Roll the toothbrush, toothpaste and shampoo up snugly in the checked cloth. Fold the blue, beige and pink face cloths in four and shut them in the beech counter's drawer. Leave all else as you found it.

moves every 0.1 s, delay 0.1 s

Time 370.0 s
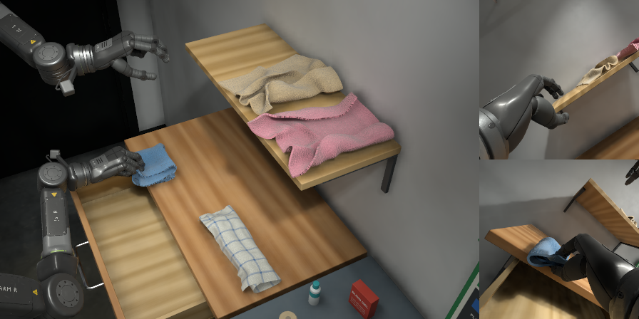C542 R426740509559574533565433536007t516534625i524556627m507557627r490540562l479539556e397738407 L449660508580557516444582489040t515481624i524425625m506425625r490460566l479461559e334639544

R499497498i497484494r500500497l500500498
R499493498l500501498
R498486498499499500500r500501497l500501498
R496480497499498500500e507494502
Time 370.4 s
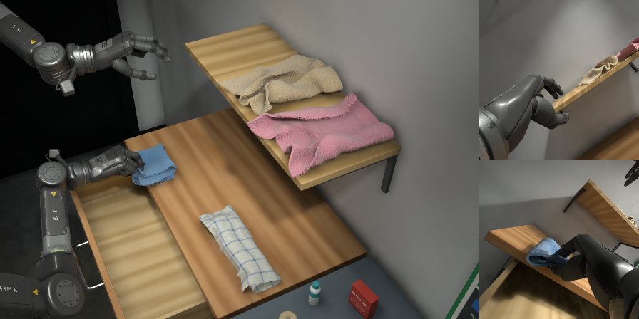C542 R426739508558574533565433536007t516535625i524556627m508557627r490540559l479539553e397738407 L449660508580557516444582489040t515481624i524425625m506425625r490460566l479461559e334639544

R495476496500497500500l500501499
R494476495500495501500r499501499
R493477493500492501500l500501499
R493479491500490500500r500501499l500501499
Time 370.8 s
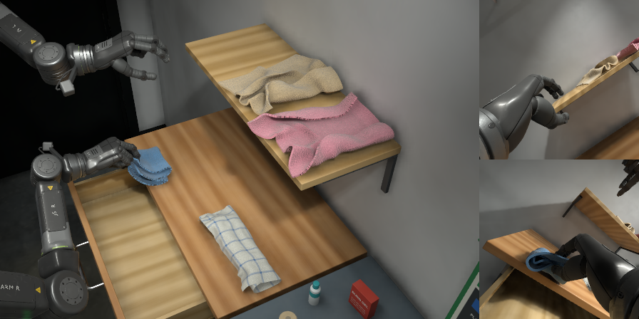C542 R424731508556575535563434540006t516535625i524556627m508557627r490541557l479541552e400736407 L449660508580557516444582489040t515481624i524425625m506425625r490460566l479461559e334639544

R494482491499488501500r500502499
R494484491499486501500e517492482
R493487491499485501500e518491479
R494490490499485501500e517492478
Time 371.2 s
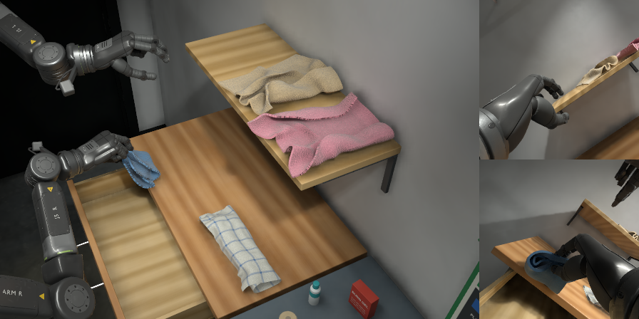C542 R421723505548576543556435551006t517535625i524556627m508557627r490543556l478542551e406734401 L449660508580557516444582489040t515481624i524425625m506425625r490460566l479461559e334639544

R494494491500485501500e515493478
R495497493500486501500
R496499493499487501500
R496499493499487501500
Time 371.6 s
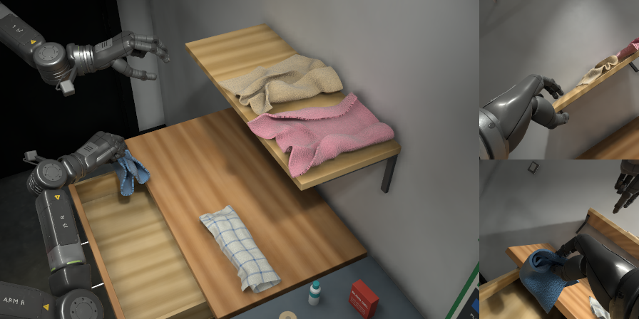C542 R418721502537577552545437563006t517535625i524556627m507556627r490543556l478542551e412731392 L449660508580557516444582489040t515481624i524425625m506425625r490460566l479461559e334639544

R496499494499487501500
R496499494499487501500
R496500495499487501500
R496501495499486500500
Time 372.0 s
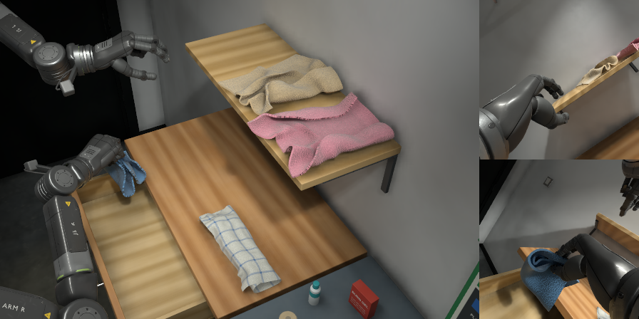C542 R416721500526579556533438571006t518535625i524556627m507556627r490543556l478542551e417726384 L449660508580557516444582489040t515481624i524425625m506425625r490460566l479461559e334639544

R497502495499486500500
R497501495499487500500
R497501495498487501500
R497501496498487501500
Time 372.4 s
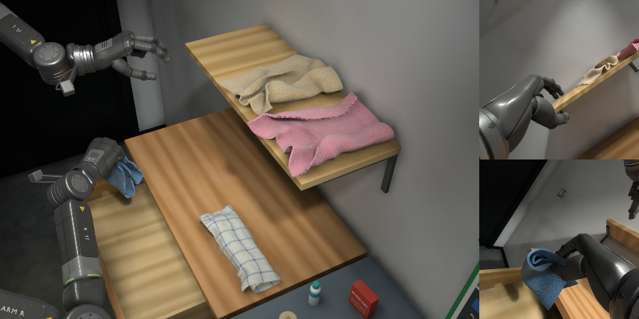C542 R414722498514580559518440578006t518535625i524556627m507556627r490543556l478542551e422720377 L449660508580557516444582489040t515481624i524425625m506425625r490460566l479461559e334639544

R498501497499487500500
R497503497499486500500
R498505497499486500500e515466493
R498507497499487501500e514462496
